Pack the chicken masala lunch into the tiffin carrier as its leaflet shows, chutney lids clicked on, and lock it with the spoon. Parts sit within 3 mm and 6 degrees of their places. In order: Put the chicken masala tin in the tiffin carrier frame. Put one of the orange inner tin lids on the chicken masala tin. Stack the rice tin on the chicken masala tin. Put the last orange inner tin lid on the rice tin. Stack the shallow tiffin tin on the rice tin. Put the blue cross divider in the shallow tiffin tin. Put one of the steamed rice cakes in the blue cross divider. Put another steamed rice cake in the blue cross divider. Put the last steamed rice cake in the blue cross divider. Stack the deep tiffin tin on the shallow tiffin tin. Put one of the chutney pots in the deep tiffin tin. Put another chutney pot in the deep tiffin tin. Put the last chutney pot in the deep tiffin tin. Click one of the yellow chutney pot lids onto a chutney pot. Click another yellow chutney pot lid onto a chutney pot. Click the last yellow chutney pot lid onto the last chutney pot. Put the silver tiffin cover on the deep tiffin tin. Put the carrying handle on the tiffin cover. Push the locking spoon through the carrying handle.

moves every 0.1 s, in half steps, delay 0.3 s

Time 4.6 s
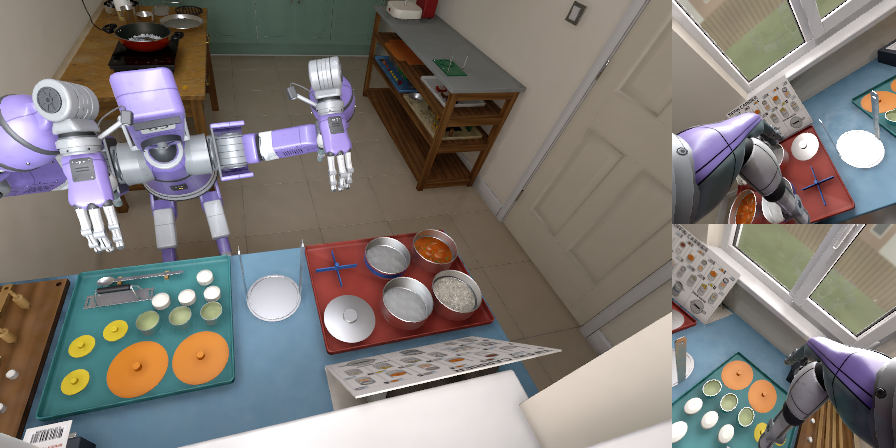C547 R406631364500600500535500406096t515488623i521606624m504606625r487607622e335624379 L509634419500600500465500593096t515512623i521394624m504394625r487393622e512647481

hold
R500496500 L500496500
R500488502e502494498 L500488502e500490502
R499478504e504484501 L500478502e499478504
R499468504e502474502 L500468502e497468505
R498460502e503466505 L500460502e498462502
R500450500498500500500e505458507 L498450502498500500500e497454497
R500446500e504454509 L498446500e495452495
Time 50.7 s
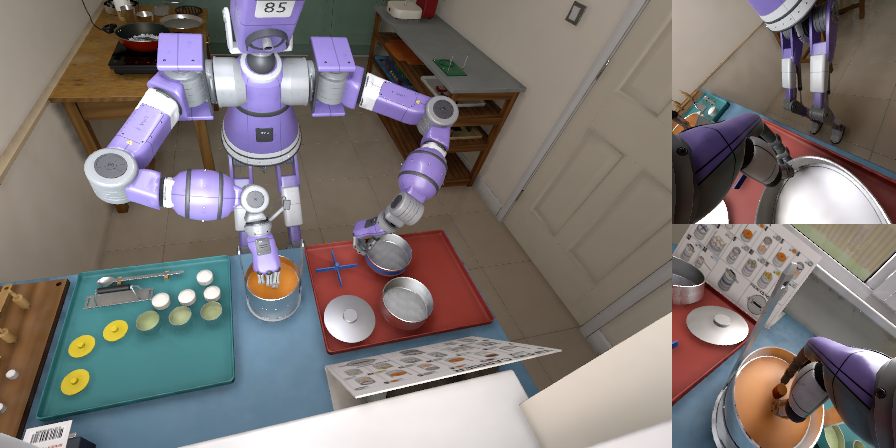C547 R477693378502600500531499405014t515527624i515567625m506543573r490540565e395627392 L545703419513599496595486472000t516460624i522447625m508448626r487452621e584620471

R500496500t500496500i500503500 L498496500
R500474502t500491500i500509500 L490482500500502498500e502488500
R498446502t500488500i500512500 L477464501500504498500e501484496
R496414501500498500500 L452456503500508500500e499484487
R490396500500496498500 L425456503500512500500
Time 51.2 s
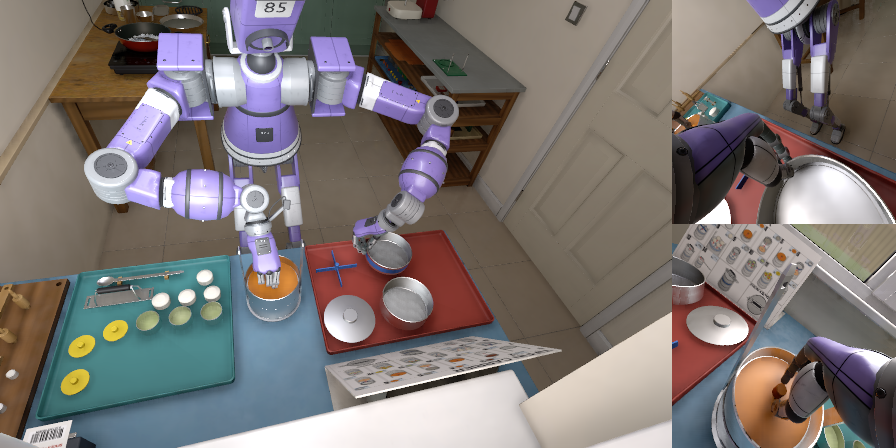C547 R477693378502600500531499405017t515524624i515569625m506543574r490540566e395627392 L544702419513599496595486472000t516460624i522447625m505448625r487452621e584619471

R478386497501496496500 L403456502500514500500
R466396494501494494500 L395458503500516500500
R455422492501494494500e435454522 L395462503500516500500
R444446485502492492500 L391460502500518500500
R425480479502492492500 L391460502500516500500e463490418
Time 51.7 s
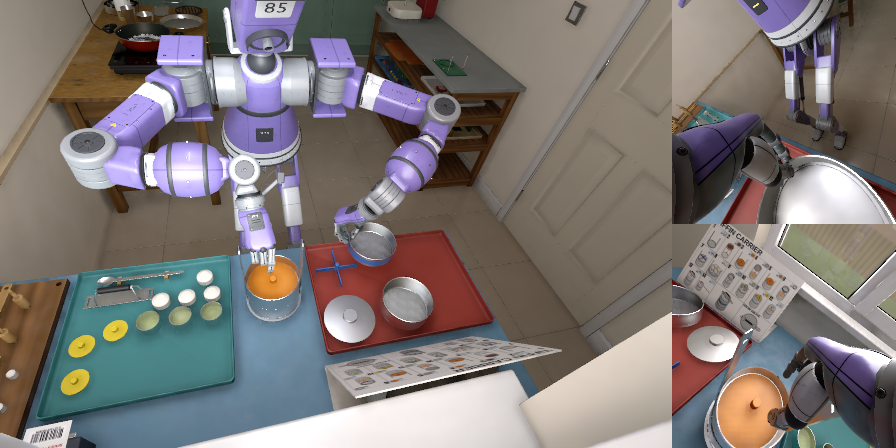C547 R474669378504600500533499406033t515514624i515580625m506543575r490540566e390616392 L527692420514599495592485463000t516460624i522447625m505448625r487452621e583616466

R407506475502492490500 L390462504502516500500e456488414
R399534477502492490500 L392466504502516500500t502465481e448490414
R396550480502490490500 L391468500500516500500e436492412
R399562485502490490500 L392472496500516500500e424494411
R398566489502490490500 L390476489500518502500e415494413
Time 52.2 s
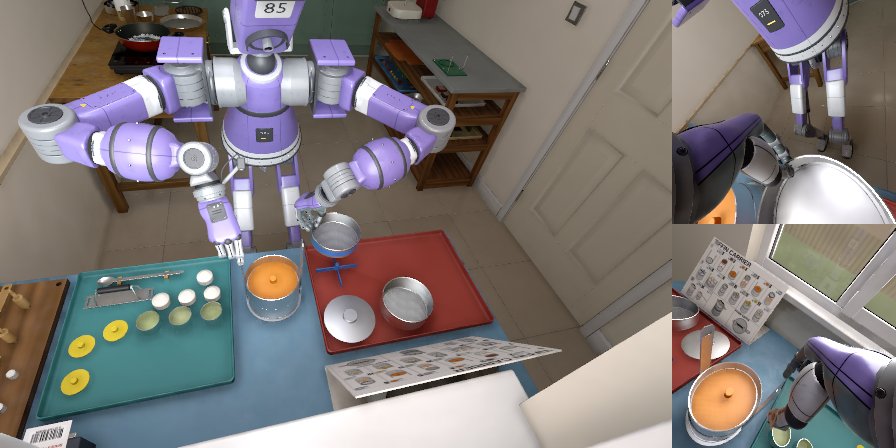C547 R459661374510600501539497408033t515514624i515580625m506543575r490540566e368611403 L503683420513599494586485451000t516460624i522447625m505448625r487452621e575615447

R399570491502490490500 L392482477500520502500e406496419
R399572493502490490500 L400486463500520502500
R402570496502492490500 L423500452500518500500
R406570497502492490500 L448510447500516500500
R413568496502492492500 L472516453498512500500
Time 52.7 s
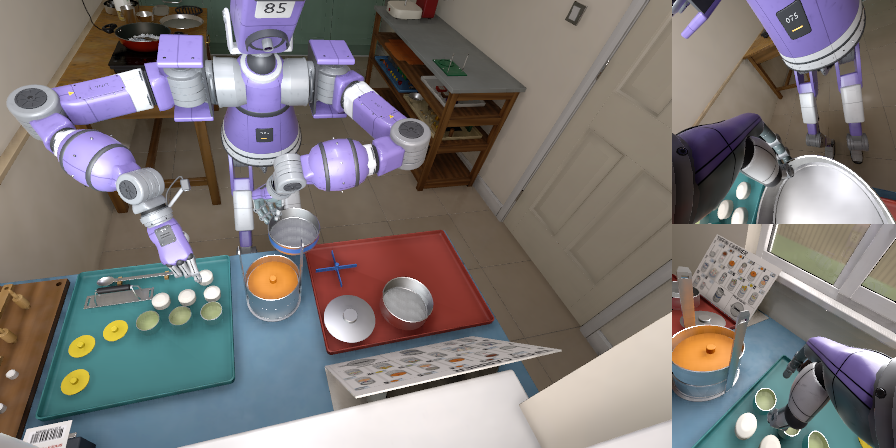C547 R431678370519598505548495412033t515514624i515580625m506543575r490540566e348614425 L472676417512599492576486437000t516460624i522447625m505448625r487452621e555613424

R423566495501492494500 L488516462498508500500
R440562494501494494500 L498514471
R462554495501496496500 L503510480500504500500
R484534498 L503506488
R494514501
